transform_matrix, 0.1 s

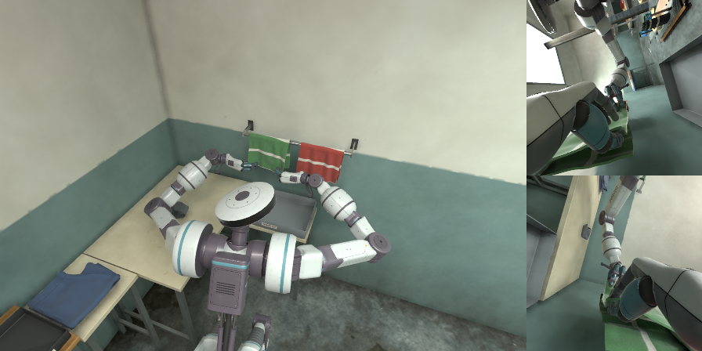R 761 -86 1066, 80 55 -23, -51 83 21, 0, tips 19 46 154, 30 61 154, 3 62 154. L 799 85 1075, 59 -78 -22, 75 62 -20, 28, tips 22 -34 153, 30 -82 155, 6 -83 154. Base. Camera -656 -250 2093, 79 15 -59, 19 -98 1
right matrix: -0.309 -0.509 0.803 0.761 0.052 0.834 0.549 -0.086 -0.949 0.212 -0.231 1.066; gripper: 0.000; thumb: 0.019 0.046 0.154; index: 0.030 0.061 0.154; middle: 0.003 0.062 0.154
left matrix: -0.295 0.754 0.586 0.799 0.048 0.625 -0.779 0.085 -0.954 -0.202 -0.221 1.075; gripper: 0.028; thumb: 0.022 -0.034 0.153; index: 0.030 -0.082 0.155; middle: 0.006 -0.083 0.154
base: 0.000 0.000 0.000

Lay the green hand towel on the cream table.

right matrix: -0.310 -0.509 0.803 0.761 0.053 0.834 0.549 -0.086 -0.949 0.212 -0.231 1.066; thumb: 0.026 0.084 0.136; index: 0.028 0.037 0.142; middle: 0.007 0.050 0.148
left matrix: -0.296 0.754 0.587 0.799 0.048 0.625 -0.779 0.087 -0.954 -0.202 -0.221 1.074; gripper: 0.021; thumb: 0.022 -0.038 0.153; index: 0.030 -0.077 0.155; middle: 0.006 -0.079 0.154
